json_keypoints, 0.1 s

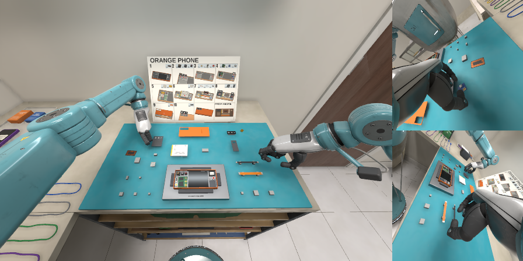R 385 -244 95, 0 0 -100, 41 91 0, 14, tips 18 27 106, 18 67 108, 6 43 74. L 546 212 20, -1 2 -100, 90 43 0, 16, tips 17 -25 106, 17 -68 108, 6 -43 74. Base. Head 0 46. Camera 167 0 467, 70 0 -72, 0 -100 0
{"right": {"points": [385.5, -243.6, 215.5, 378.5, -258.9, 95.5, 392.2, -228.2, 95.5], "thumb": [17.7, 26.6, 106.4], "index": [17.8, 67.0, 108.1], "middle": [6.5, 43.4, 73.7]}, "left": {"points": [547.1, 209.3, 140.0, 562.4, 219.3, 20.1, 530.2, 204.0, 20.0], "thumb": [16.6, -25.2, 106.4], "index": [17.3, -68.4, 107.7], "middle": [6.5, -43.2, 74.0]}, "base": [0.0, 0.0, 0.000], "head": [0.000, 0.800]}

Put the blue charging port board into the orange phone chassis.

{"right": {"points": [385.5, -243.5, 215.9, 378.5, -258.9, 95.9, 392.4, -227.8, 95.9], "thumb": [17.7, 26.7, 106.4], "index": [17.8, 66.2, 108.1], "middle": [6.5, 43.5, 73.3]}, "left": {"points": [548.1, 208.4, 138.0, 563.6, 219.4, 18.1, 531.0, 204.2, 17.9], "thumb": [16.5, -25.0, 106.4], "index": [17.2, -68.2, 107.6], "middle": [6.5, -43.2, 74.2]}}
